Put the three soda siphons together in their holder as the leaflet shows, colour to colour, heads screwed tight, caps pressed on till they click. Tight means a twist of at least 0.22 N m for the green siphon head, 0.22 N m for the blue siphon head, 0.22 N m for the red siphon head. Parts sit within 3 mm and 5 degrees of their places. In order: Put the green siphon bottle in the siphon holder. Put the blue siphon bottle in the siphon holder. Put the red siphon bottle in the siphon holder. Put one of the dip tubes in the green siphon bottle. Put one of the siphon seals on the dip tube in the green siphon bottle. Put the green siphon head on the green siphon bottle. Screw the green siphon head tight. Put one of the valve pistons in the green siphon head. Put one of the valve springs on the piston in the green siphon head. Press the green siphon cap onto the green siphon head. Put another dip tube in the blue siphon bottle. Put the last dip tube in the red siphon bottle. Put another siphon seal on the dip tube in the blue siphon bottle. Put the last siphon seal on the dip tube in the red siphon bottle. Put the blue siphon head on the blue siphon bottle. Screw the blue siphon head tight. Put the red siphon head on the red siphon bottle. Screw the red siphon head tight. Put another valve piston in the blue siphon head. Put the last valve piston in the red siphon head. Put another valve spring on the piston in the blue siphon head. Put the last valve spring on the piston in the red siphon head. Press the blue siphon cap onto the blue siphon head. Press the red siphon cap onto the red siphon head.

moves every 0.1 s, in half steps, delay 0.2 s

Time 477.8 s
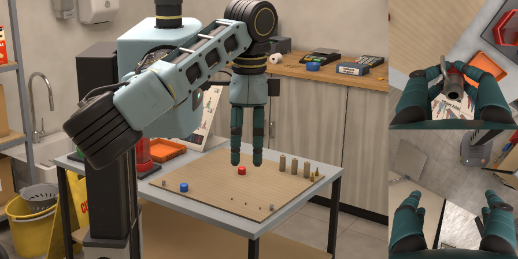C519 R522588480500600500511500599111t519434631i519566631m481566631r481434631e465568443 L489672748500600500400500504003t521508627i519489629m481486630r481515631e472613673

L483482487500468500500
L473478482500454500500
L463470479500438500500
L458468477500426500500
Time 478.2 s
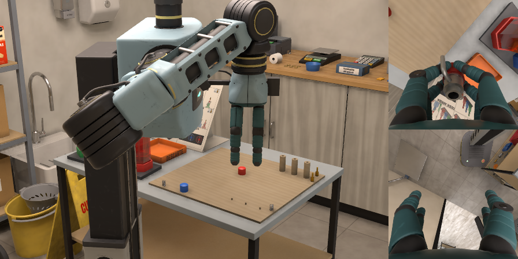C519 R523588480500600500511500599111t519434631i519566631m481566631r481434631e465568443 L487670747500600500400500493003t521508627i519489629m481486630r481515631e471613672

L455464473498420501500
L452466472498418501500
L454466472498418501500
L454466472498418501500
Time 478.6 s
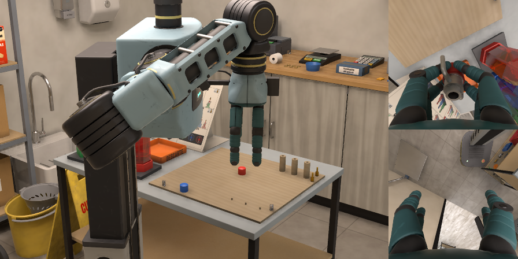C519 R522588480500600500511500599111t519434631i519566631m481566631r481434631e465568443 L479664742500600500415500448003t521508627i519489629m481486630r481515631e468616667

L454468472498418501500
L453466474498418501500
L453468474499418503500t497479487
L455468473498418501500
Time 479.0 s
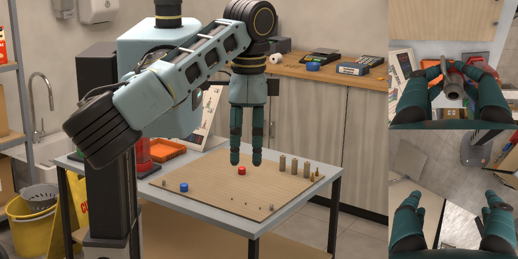C519 R523588480500600500511500599111t519434631i519566631m481566631r481434631e465568443 L471659738501600500448500415003t521508627i519489629m481486630r481515631e468619664

L455468473501418502500
L454468472500418500500
L454466472498418501500
L454466472498418501500e476494487
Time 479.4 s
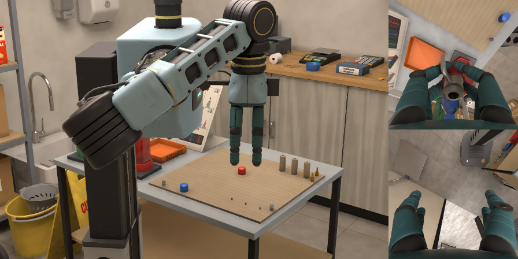C519 R522588480500600500511500599111t519434631i519566631m481566631r481434631e465568443 L464653734501600500493500400003t520508628i519489629m481486630r481515631e468621661

L453468474498418501500e453484480
L453470474499418503500e438476475
L453474474500418500500e445478475
L452478472500418500500e453480474
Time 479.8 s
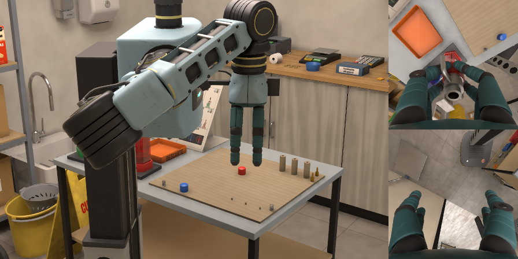C519 R523588480500600500511500599111t519434631i519566631m481566631r481434631e465568443 L457649730501600500534499406003t520508628i519489629m481486630r481515631e465620659

L454486472500418500500e466488476
L455494473498420501500e475494477
L460502476498426501500e477494476
L463508479498434501500e474490475
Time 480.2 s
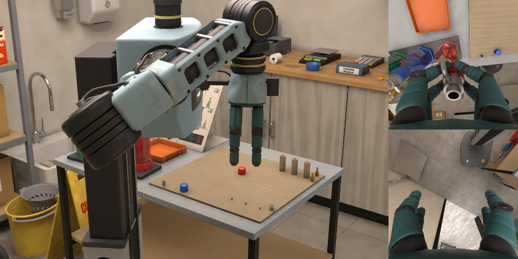C519 R522588479500600500511500599111t519434631i519566631m481566631r481434631e465568443 L448645725501600500577499436003t520508628i519489629m481486630r481515631e456617654

L473508484500450500500e477490476
L482508490500466500500e481492481
L491506493501482502500e485492488
Le486492490
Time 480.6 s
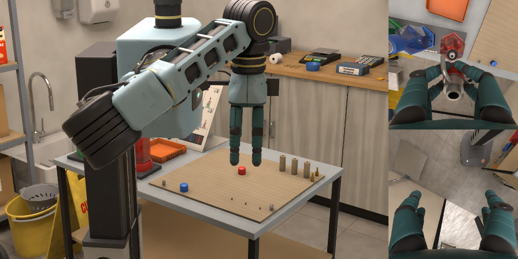C519 R522588480500600500511500599111t519434631i519566631m481566631r481434631e465568443 L442647722501600500593499464003t520508628i519489629m481486630r481515631e452615651

L499500498500496500500
Le487490494
hold
hold
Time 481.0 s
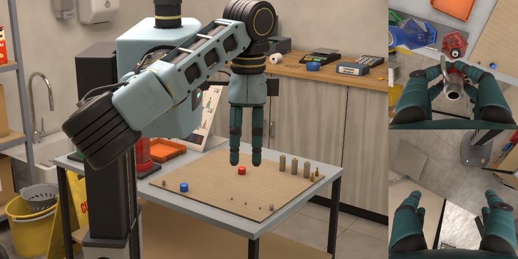C519 R522588480500600500511500599111t519434631i519566631m481566631r481434631e465568443 L442647722500600500595499468003t520508628i519489629m481486630r481515631e450614650

hold
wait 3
L503500501
hold
hold
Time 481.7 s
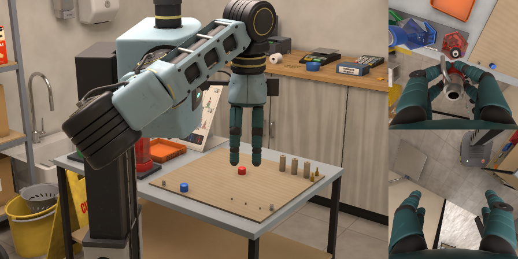C519 R522588480500600500511500599111t519434631i519566631m481566631r481434631e465568443 L442647722501600500595499468003t520508628i519489629m481486630r481515631e450613649

hold
L507500508499500503500
L511500519497500503500
L516502533495500504500
L518502540493500505500
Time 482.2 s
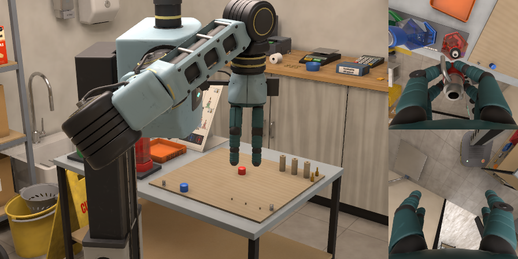C519 R522588479500600500511500599111t519434631i519566631m481566631r481434631e465568443 L442647722500600499595499468003t520508628i519489629m481486630r481515631e450613650

L516506535
L513508525
L508510512
L504510505
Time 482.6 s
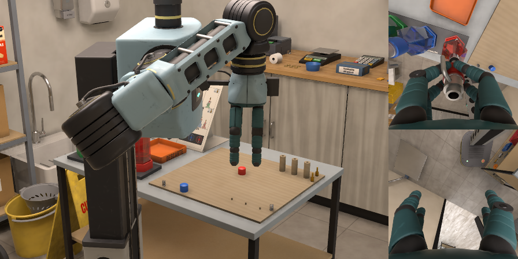C519 R522588480500600500511500599111t519434631i519566631m481566631r481434631e465568443 L445648728498600496595500468003t520508628i519489629m481486630r481515631e452611657

L502512499
L501512497
L501512497
L502512499
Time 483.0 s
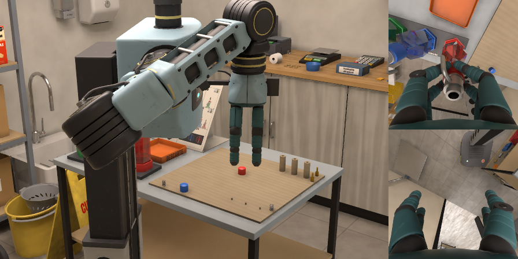C519 R522588480500600500511500599111t519434631i519566631m481566631r481434631e465568443 L445650729498600496595501468003t520508628i519489629m481486630r481515631e452611657

L500512500
L500510500
L500508500
hold
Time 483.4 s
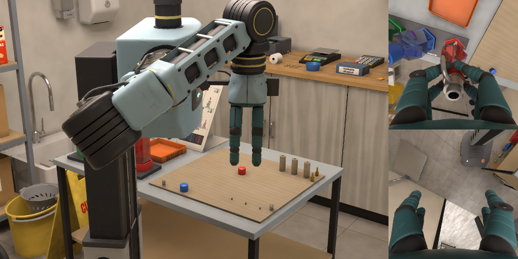C519 R522588480500600500511500599111t519434631i519566631m481566631r481434631e465568443 L445652729498600496595501468003t520508628i519489629m481486630r481515631e453612657

L501504497
hold
hold
L502502499
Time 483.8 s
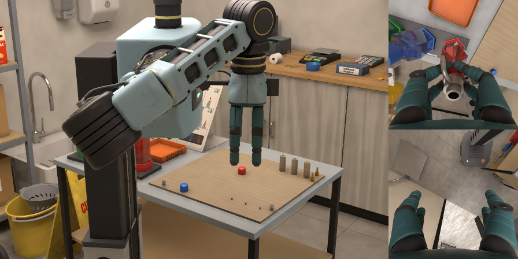C519 R522588480500600500511500599111t519434631i519566631m481566631r481434631e465568443 L445653729498600496595501468003t520508628i519489629m481486630r481515631e453612657

L503502501
hold
hold
L501500502
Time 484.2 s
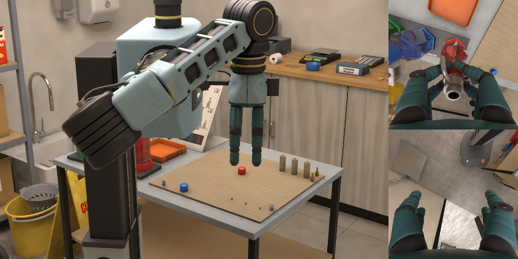C519 R522588480500600500511500599111t519434631i519566631m481566631r481434631e465568443 L445654729498600496595501468003t520508628i519489629m481486630r481515631e453612657

L503502501
L502504499
L502506499
L502506499
hold
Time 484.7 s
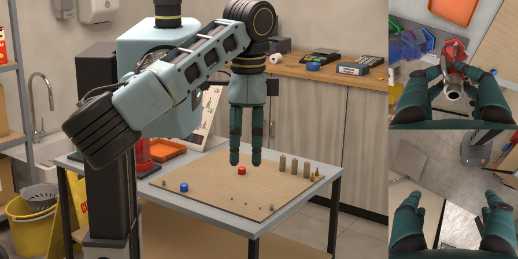C519 R522588480500600500511500599111t519434631i519566631m481566631r481434631e465568443 L445654729498600496595501468003t520508628i519489629m481485630r481515631e453612657

hold
hold
L503504501500514500500
L503504501500534500500
L502504499500570500500
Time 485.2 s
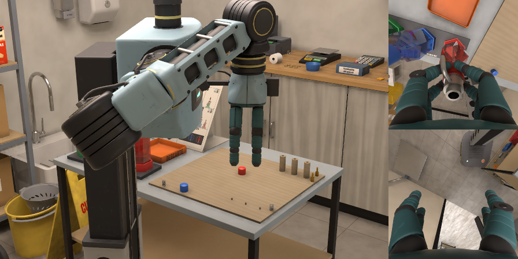C519 R522588479500600500511500599111t519434631i519566631m481566631r481434631e465568443 L445655729498600496595501468003t520508628i519489629m481485630r481515631e453613657

L504504499500602500500
L504504499500624500500
L504504499500632500500
L504504499500634500500
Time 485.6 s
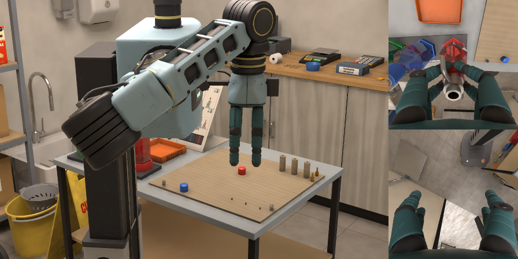C519 R522588479500600500511500599111t519434631i519566631m481566631r481434631e465568443 L445655729496600497568501427003t520508627i519489629m481485630r481515631e449610655

L503504497499634498500
L503504497499634498500
L503504497499634498500e484488484
L501504497500634500500e495502487
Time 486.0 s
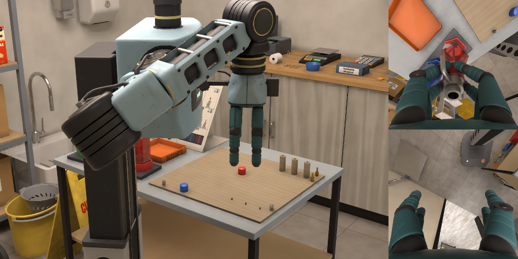C519 R522588479500600500511500599111t519434631i519566631m481566631r481434631e465568443 L446655729495600501498501400003t520508627i519489629m481485630r481515631e444605653

L501504497500634500500e500506487
L502504499500634500500e503510490
L502504499500634500500
L500504500499636498500e501504496
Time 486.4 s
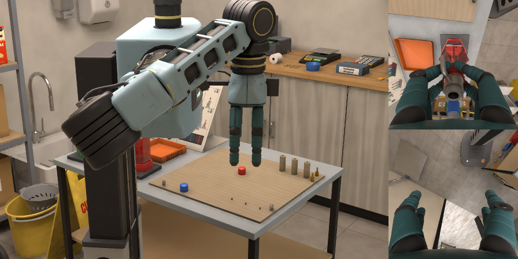C519 R522588479500600500511500599111t519434631i519566631m481566631r481434631e465568443 L446655729497600504430501429003t520508628i519489629m481486630r481515631e443605651

L500504500500636500500
L500504500500634500500e504506501
L500504500500634500500
L500504500498634501500e506504506
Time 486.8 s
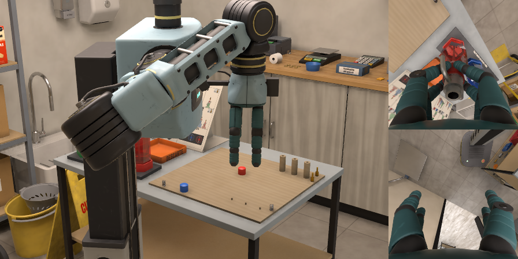C519 R522588479500600500511500599111t519434631i519566631m481566631r481434631e465568443 L445655729501600505400501498003t520508628i519489629m481486630r481515631e443605650

L501504502500634500500
L501504502500634500500e497490510
L501504502500630500500
L501504502500608500500
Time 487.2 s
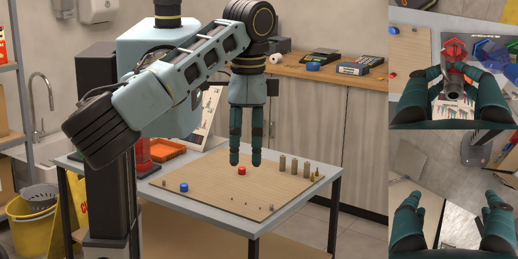C519 R522588479500600500511500599111t519434631i519566631m481566631r481434631e465568443 L445655728505600503427501568003t520508627i519489629m481486630r481515631e443604651

L501504502500580500500
L503502501500546500500
hold
hold
